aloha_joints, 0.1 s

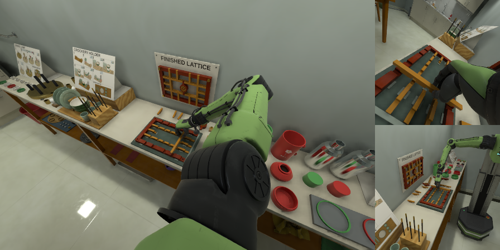R joints -50 81 86 7 80, 337 -531 70, 5 2 -100, 100 6 6, 7, tips 16 35 124, 23 58 125, 6 57 125, -10 37 62. Torso joints 771. Base. Head -65 48. Camera 83 -72 745, 28 -61 -74, -91 -42 0
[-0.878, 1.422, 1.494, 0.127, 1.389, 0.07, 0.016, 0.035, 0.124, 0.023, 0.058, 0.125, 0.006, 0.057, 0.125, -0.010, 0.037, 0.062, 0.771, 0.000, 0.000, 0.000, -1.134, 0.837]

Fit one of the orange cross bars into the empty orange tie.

[-0.879, 1.424, 1.495, 0.127, 1.391, 0.00, 0.017, 0.054, 0.117, 0.022, 0.048, 0.122, 0.005, 0.047, 0.120, -0.010, 0.037, 0.062, 0.764, 0.000, 0.000, -0.001, -1.131, 0.838]
